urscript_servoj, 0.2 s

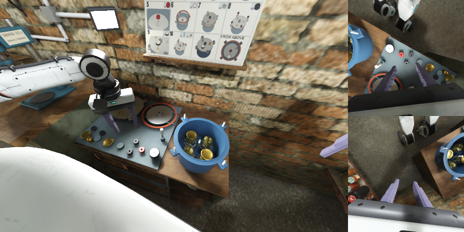R joints 111 60 -93 107 -75 101 -101, 421 -291 287, 0 0 -100, 51 86 0, 50. L joints 79 82 -73 129 93 -95 91, 333 339 184, 0 -1 -100, -70 72 -1, 68. Torso joints 316. Base. Head 25 46. Camera 143 34 566, 63 29 -72, 42 -91 0
servoj([1.9369, 1.0413, -1.6220, 1.8692, -1.3148, 1.7672, -1.7599]) # right
rq_move(156) # right
servoj([1.3737, 1.4268, -1.2772, 2.2454, 1.6159, -1.6557, 1.5873]) # left
rq_move(120) # left
set_torso([0.316])
set_base([0.000, 0.000, 0.0000])
set_head([0.4355, 0.8046])

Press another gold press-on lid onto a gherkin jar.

servoj([1.9372, 1.0405, -1.6224, 1.8696, -1.3159, 1.7677, -1.7590]) # right
servoj([1.3080, 1.6053, -1.2956, 2.1999, 1.5883, -1.5746, 1.3841]) # left
set_base([0.000, 0.000, 0.0001])
